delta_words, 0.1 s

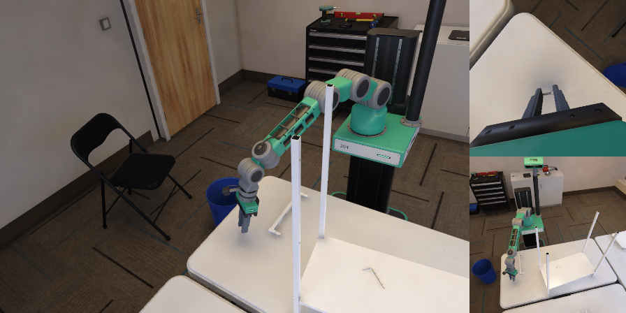R -77 988 909, -20 98 -7, -33 0 94, 26. Camera 1050, -6 58 81, 99 11 0

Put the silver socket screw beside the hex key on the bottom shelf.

R up 2 tipaway 0 close 26
